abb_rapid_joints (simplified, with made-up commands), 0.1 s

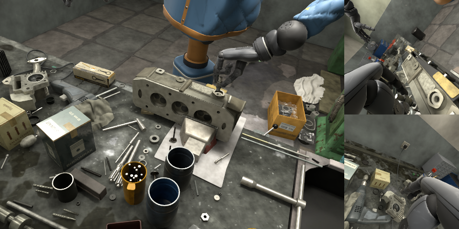R joints 106 0 -106 85 -111 73 -89, 524 79 366, 0 0 -100, 100 0 0, 96, tips 17 -13 122, 29 106 123, 6 107 125, -18 107 121. L joints 64 117 -106 125 -28 22 63, 246 444 227, 31 2 -95, -54 83 -16, 1, tips 15 -35 123, 25 -60 125, 6 -45 63, -14 -43 56. Torso joints 504. Camera 712 892 647, -42 -61 -68, -87 49 9
T_ROB_R: MoveAbsJ [106.3,0.0,-105.8,84.8,-111.5,73.5,-89.0], v10, fine, tool0;
T_ROB_R: g_MoveTo 96.0;
T_ROB_R: Set_thumb [16.8,-12.7,121.9];
T_ROB_R: Set_index [29.1,106.0,123.5];
T_ROB_R: Set_middle [5.6,107.0,124.6];
T_ROB_R: Set_ring [-18.0,106.8,121.1];
T_ROB_L: MoveAbsJ [64.2,117.3,-106.2,125.0,-28.0,21.9,63.1], v10, fine, tool0;
T_ROB_L: g_MoveTo 1.2;
T_ROB_L: Set_thumb [15.2,-34.9,122.8];
T_ROB_L: Set_index [24.7,-59.9,124.7];
T_ROB_L: Set_middle [5.6,-45.2,63.1];
T_ROB_L: Set_ring [-13.5,-42.5,56.4];
Set_torso [503.8];

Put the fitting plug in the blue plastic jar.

T_ROB_L: MoveAbsJ [62.9,112.8,-101.0,118.3,-27.1,25.1,66.0], v300, fine, tool0;
T_ROB_L: g_MoveTo 0.2;
T_ROB_L: Set_thumb [19.2,-46.9,118.8];
T_ROB_L: Set_index [23.7,-45.9,119.7];
T_ROB_L: Set_middle [5.6,-44.5,63.6];
T_ROB_L: Set_ring [-13.4,-42.6,56.3];
